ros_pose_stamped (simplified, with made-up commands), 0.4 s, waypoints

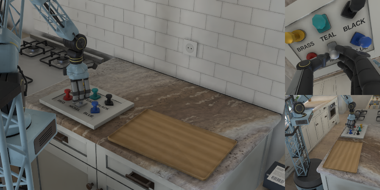R 702 56 981, -1 -1 -100, -75 -66 1, 21, tips 0 -18 174, 30 16 174, 0 26 177, -30 28 178. Camera -863 -718 1913, 85 25 -47, 29 -96 2
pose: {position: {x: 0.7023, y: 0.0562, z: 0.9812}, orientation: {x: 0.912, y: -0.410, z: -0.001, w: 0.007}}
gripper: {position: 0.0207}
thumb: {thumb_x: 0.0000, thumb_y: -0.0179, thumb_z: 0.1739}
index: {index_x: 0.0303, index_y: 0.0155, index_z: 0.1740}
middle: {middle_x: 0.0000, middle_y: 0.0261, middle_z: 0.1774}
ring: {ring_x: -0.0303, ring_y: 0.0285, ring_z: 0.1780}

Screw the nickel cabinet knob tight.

pose: {position: {x: 0.7056, y: 0.0564, z: 0.9808}, orientation: {x: 0.834, y: -0.552, z: -0.001, w: 0.003}}
gripper: {position: 0.0061}
thumb: {thumb_x: 0.0000, thumb_y: 0.0083, thumb_z: 0.1601}
index: {index_x: 0.0303, index_y: 0.0002, index_z: 0.1677}
middle: {middle_x: 0.0000, middle_y: 0.0071, middle_z: 0.1718}
ring: {ring_x: -0.0303, ring_y: 0.0286, ring_z: 0.1780}
